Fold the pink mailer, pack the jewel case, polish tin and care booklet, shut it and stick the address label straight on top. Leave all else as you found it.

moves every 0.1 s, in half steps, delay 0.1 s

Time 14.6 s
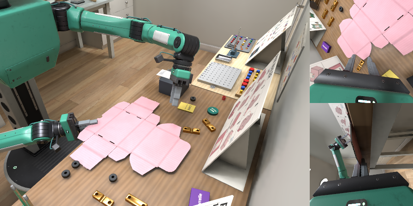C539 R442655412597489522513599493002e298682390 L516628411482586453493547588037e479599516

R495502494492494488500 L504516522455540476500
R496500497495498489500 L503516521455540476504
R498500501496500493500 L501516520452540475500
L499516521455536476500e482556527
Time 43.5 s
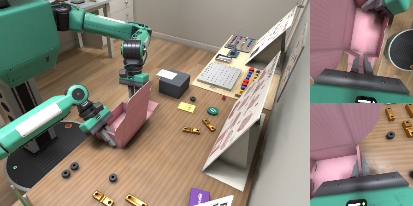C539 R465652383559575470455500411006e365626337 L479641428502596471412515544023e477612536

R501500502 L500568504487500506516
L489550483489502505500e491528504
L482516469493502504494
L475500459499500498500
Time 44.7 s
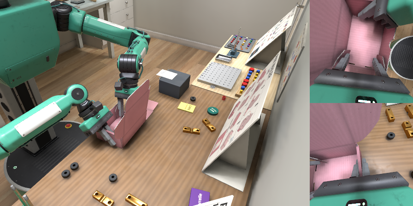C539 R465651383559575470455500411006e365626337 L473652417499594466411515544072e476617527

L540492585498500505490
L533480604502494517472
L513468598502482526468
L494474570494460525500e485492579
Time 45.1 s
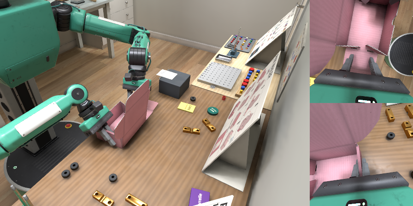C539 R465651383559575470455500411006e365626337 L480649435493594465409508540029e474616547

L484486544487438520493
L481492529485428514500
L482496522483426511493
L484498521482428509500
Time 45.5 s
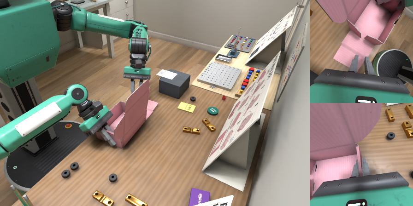C539 R465651383559575470455500411006e365626337 L477646445500589454400497494013e469617562

L483498524482428509496
L483496524480426510500
L484496526480426510492
L485498528482426509500
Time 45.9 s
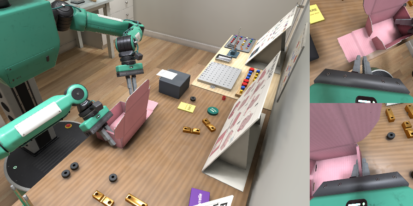C539 R465651383559575470455500411006e365626337 L473645450522582448419486443000e464621570

L484498526484430508500
L489498514489456505500
L495498504
hold
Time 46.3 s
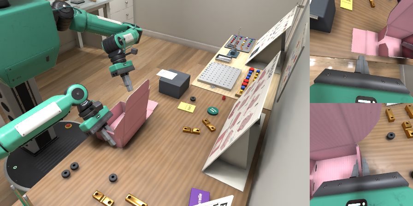C539 R465651383559575470455500411006e365626337 L471645454539579452448475418000e462625569

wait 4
L498498501
hold
hold
L515470471496498491500e516498470
L531442440489496483500e529500437
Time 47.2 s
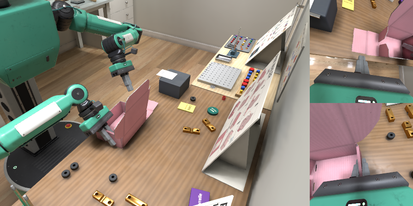C539 R465651383559575470455500411006e365626337 L471644454539578452448476418000e464624567

L538436423488496479500e531502422
L540442422490496480500
L544452422491498482500
L548464421490498485500
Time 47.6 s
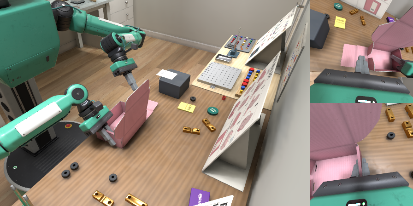C539 R465652383559575470455500411006e365626337 L479633440550569448447477418000e469625554

L559480429492498488500
L568494438496500491500
L567506451e507496465
L559510462499500498500
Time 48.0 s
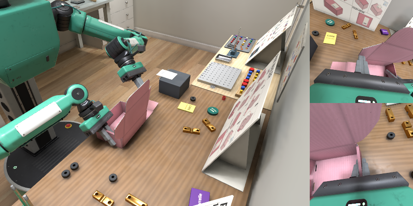C539 R465652383559575470455500411006e365626337 L494629422556562445446477419000e472625539

L542508477
L514504493
L466496526
L421494557
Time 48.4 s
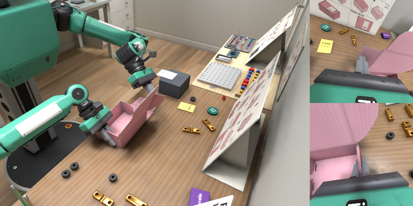C539 R465652383559575470454500411006e365626337 L502630418557561445446477419000e472625537

L408502576503500505500e489504563
L418516583505502511500e487496569
L430532588510502515500e482496576
L439546593512502521500
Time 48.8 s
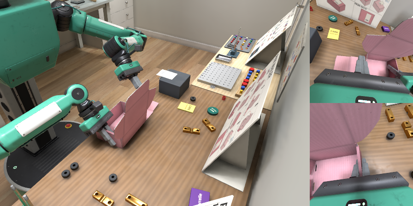C539 R465651383559575470455500411006e365626337 L484631433554564446446477419000e470625549

L442558591514504524500
L446562580514504524500
L466540548508502516500
L488514517504500507500
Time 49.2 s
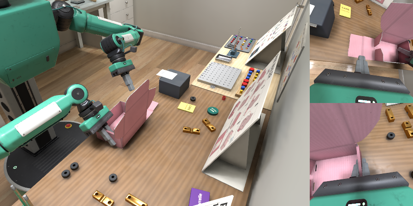C539 R465651383559575470455500411006e365626337 L471644453540578452448476418000e463625569

hold
hold
R499502498510500493500 L501512497501500497500
R498502496520500486500 L505528496499500494500
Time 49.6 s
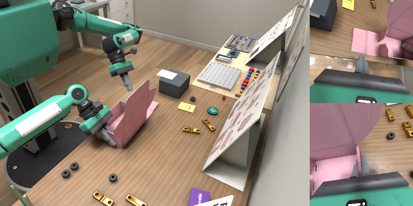C539 R465652383560575471455501411006e364626336 L471645454539579452449476418000e462625569

R496502495525502483500 L505534496498500492500
R496502495523500484500e458524492 L509532496499498494500
R498502496515500490500 L527520487
R499502498 L540500478499500498500e510496484
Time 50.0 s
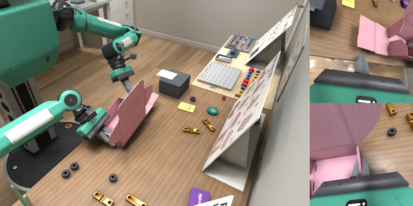C539 R465651383566573483455520413006e357629335 L472652453543577452448477417000e461628569

L530470483
R500500500496500497500 L511442490
R500500500491500500500 L500428482501500502500
R501502502485498505500 L498426468502500504500
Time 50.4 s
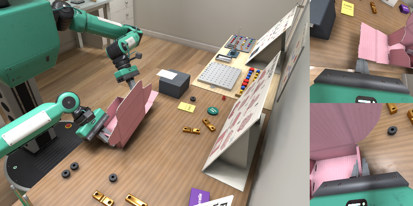C539 R465651383567573484455522413006e356630334 L479646450543576452448477417000e464626566

R502502504481498507500 L498434454502500504500
R500502504481498507500 L498446445504500503500
R499502503481498507500 L493458436504500500500e531482409
R500500504481496507500 L491468431505498497500
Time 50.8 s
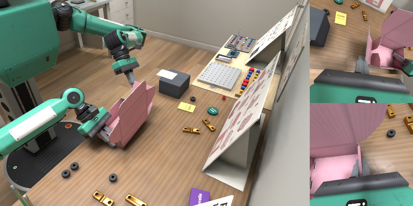C539 R465652383561575474453508412008e363627336 L478632439541578454449478417000e472621547

R500500504487496504500 L490480438505496493500
L488490448502496490516
L493502459490500494500
L498516468479504499535
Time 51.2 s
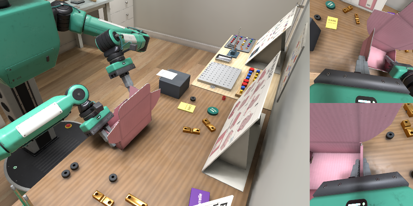C539 R465652383559575470453501412010e365626337 L476628426546577456449483416015e474621533

L500532482474508502500
L502542490470510503500
L513542489478506504500
L522534485490504503506
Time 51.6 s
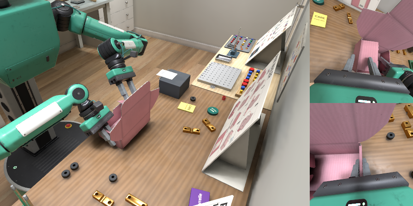C539 R465652383558575469454500411008e366626337 L477636422542568440445466423042e469630541

L523522478501500497500
R497502499 L518514478513494494487
L514514484523490489500
L511520490534486483494e516478432
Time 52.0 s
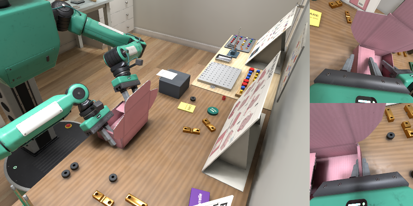C539 R465651383559575469454500411006e366626337 L482640418544570444446470421035e470630535

L507528496538484481500e512478429
R499500498498498496510 L504530498535484481494e506488435
R500498500 L501530502522490489500e500498460
R498496501 L498528501
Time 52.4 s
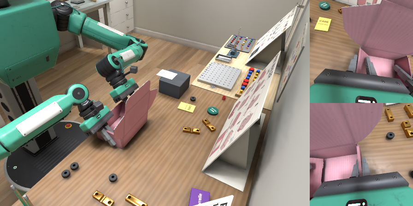C539 R465651383559575469454500411016e366626337 L484647417559574468453499412025e472627522

L500518504500500500500
L502504508500500500490
L503496510
L502494508500500500492
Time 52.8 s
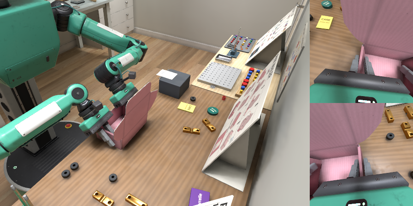C539 R465651383559574469455500411016e365626337 L484650418559574469454500411015e472628524

hold
hold
hold
L498512501
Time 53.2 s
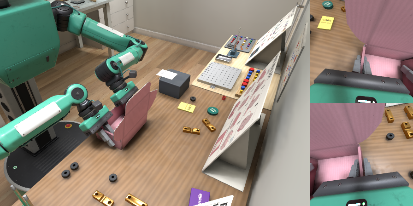C539 R465651383560574470455500411016e365626337 L484649419559574469453500412007e472628524

L498524501
L498528501500500500504
L498526501
L500518500
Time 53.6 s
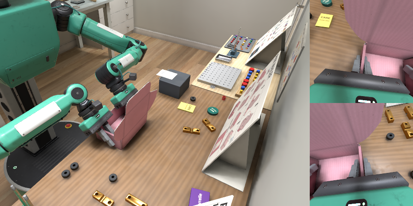C539 R465651383560574470455500411016e365626337 L484653419559574468453500412011e471630525

L500518500
hold
L501516502500498496495
hold
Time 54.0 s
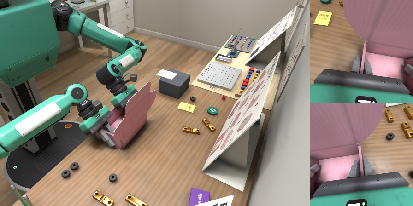C539 R465651383560574469455500411016e365626337 L484653419558576469453499412011e471630525

hold
hold
L502516499498500496504
hold
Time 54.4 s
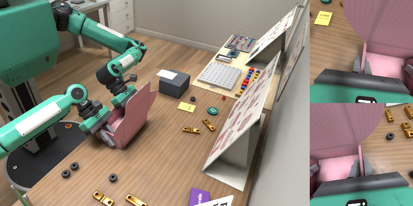C539 R465651383560574469455500411016e365626337 L484653419557576469453500412010e471630525

hold
hold
hold
hold
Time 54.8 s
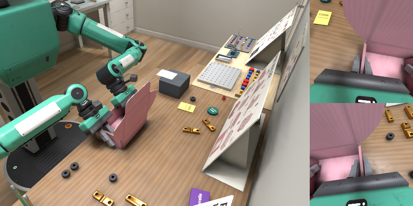C539 R465651383560574470455500411016e365626337 L484653419557576469453499412010e471630525

R484452503511506508509 L503514501499498494503
R466408503523514515514
R473402491538526519500e519468497 L502514499497498495495
R489416478554538520503 L502514499497500495493
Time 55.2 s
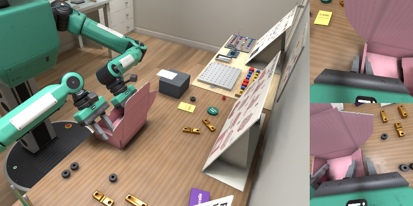C539 R460637383549584477445510417030e368621336 L484653419557576470454500411013e471630524

R498424474562542521500 L502508499
R501428470563544520503e510466493 L503502501499498494497
R504428471562544518500e504450485
R505424473561544519504e502450486 L502500499
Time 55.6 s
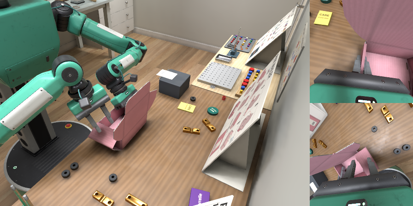C539 R460621377533594507419532450037e370613335 L484653419558576470454500411006e471630524

R508430480562546521500e510470497 L500502500497500495500
R516438488560546522505e515478504
R527448500557546525500e526482512
R536454509556546528505
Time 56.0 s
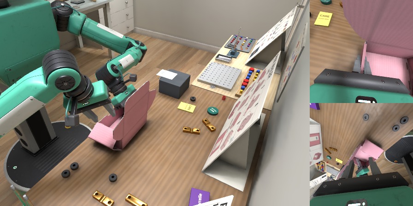C539 R464607374524588540404528496046e373607335 L484653419558575469453500412006e471630525

R543460515554546529500
R546464516554546529505
R547464519555546531500
R547470519550544529494
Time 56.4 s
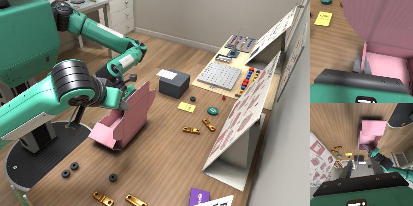C539 R474598377524571567407497536056e381607340 L484653419558575469453500412006e471630525

R536498532529526517500
R522528545509508505494
R519542553502502499500
R518542549500500500460
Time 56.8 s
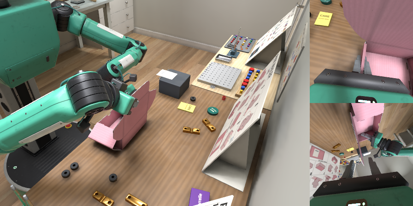C539 R481602386527563573412484546044e384612345 L484653419558575469453500412006e471630525

R508524530500500500460
R501506511499500498477
hold
hold
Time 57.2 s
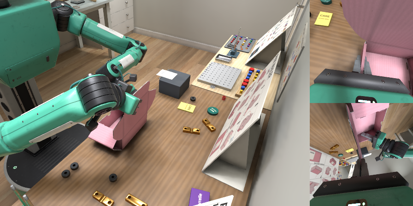C539 R482606389527564572412485546002e384614346 L484653419558575469453500411006e471630524

hold
R500500500498500496500
R504504498488500475500
R509508496474500452500
R510512493470500443500e462540485
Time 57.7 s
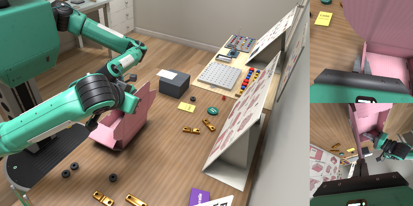C539 R483606389536564568412500547001e381617344 L484653419558576470453500412006e471630524

R510516493469498442500e459548489
R511520495468498440500
R511526495468500440500
R511532495469500442500
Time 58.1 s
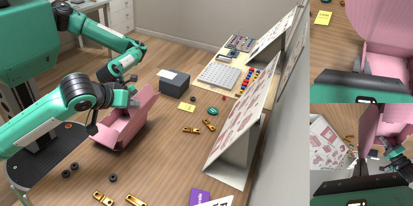C539 R486609388563556553423549541001e371627341 L484653419557577470453500411006e471630524

R511536495470498443500
R509540496468498444500
R507542496470498448500
R502530499483498470500
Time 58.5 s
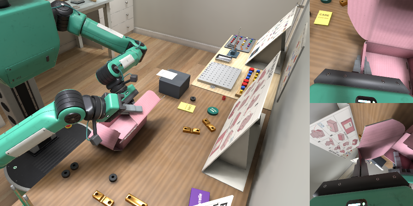C539 R489615386584533542454585525001e360640342 L484653419557576470453500412006e471630524

R498516501494498492500
hold
hold
R484486508511498523500
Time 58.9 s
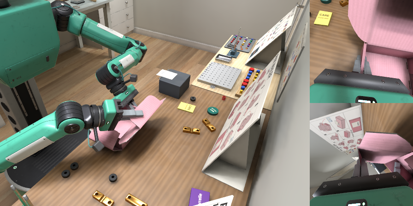C539 R489617386587527540463591520001e359641343 L484653419557576470453500412006e471630524

R471466514523498542500
R465462519526498548500
R467468519522496545521
R478480511514496529500 L503506501
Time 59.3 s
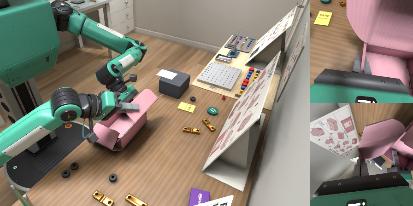C539 R485611388579542545443576531001e363634340 L484653419558576469453500412006e471630524

L503512501
R499498503 L502516499
R495496498500500500505 L502520499
R464482473497498504500 L502522499
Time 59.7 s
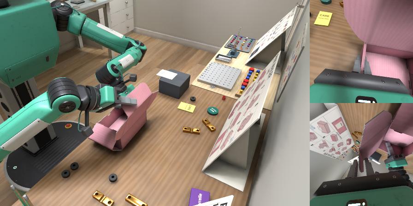C539 R482609389573548549433566534022e365630339 L484653419558576469453500412006e471630525

R432472444489492505509e459478467
R421496434466482499500
R427534438445472487508 L503520501497498495505
R433552441435466481500
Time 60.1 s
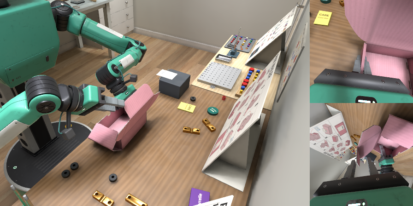C539 R468607378569557546431571516044e352626331 L484653419557576470453500412008e471630524

R438556446432466480508
R446558462435466476500 L503518501
R457562481437466471506
R470566508440468465500
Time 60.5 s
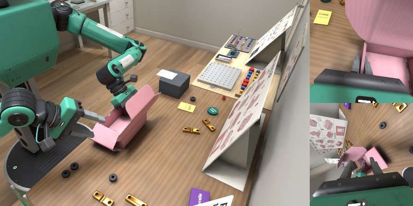C539 R456619368569564534445577468052e338625326 L484654419557577470453500412011e471630524

R484570530447468459504
R500578545455472462500
R514578551463478469500 L503518501496500493497
R521548548477488485500
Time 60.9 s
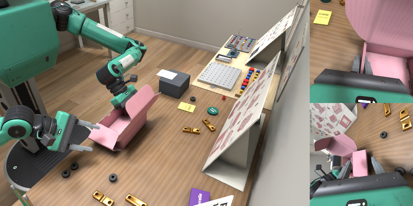C539 R453635373580555526478566429062e325632328 L484654419557577470453500412011e471630524

R521514539487498500491
R522494531485506510500
R525488523478510515500
R528488515473512518500
